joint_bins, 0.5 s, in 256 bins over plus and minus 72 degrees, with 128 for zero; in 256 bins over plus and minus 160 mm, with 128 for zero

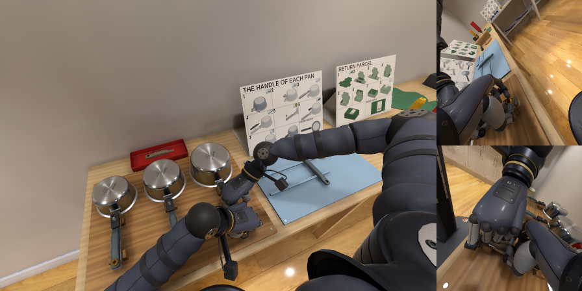R joints 79 64 -112 114 119 -44 -60, 336 -179 826, -24 7 -97, 1 100 7, 0, tips 18 38 104, 19 54 106, 7 43 71, -10 41 63, -21 39 57. L joints 23 1 -67 111 31 -77 -14, 274 -180 827, 6 -7 -100, 2 100 -7, 6, tips 17 -32 107, 19 -60 108, 7 -45 63, -10 -43 56, -22 -42 51. Torso joints 688. Base. Head -23 46. Camera 124 -31 1401, 64 -27 -72, -39 -92 0

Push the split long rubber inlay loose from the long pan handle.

131 128 126 129 129 128 129 1 128 127 129 128 131 130 128 128 130 128 128 130 128 128 130 127 129 125 131 120 129 129 26 128 129 128 128 126 128 128 128 133 128 129 132 128 130 132 129 128 128 128 128 128
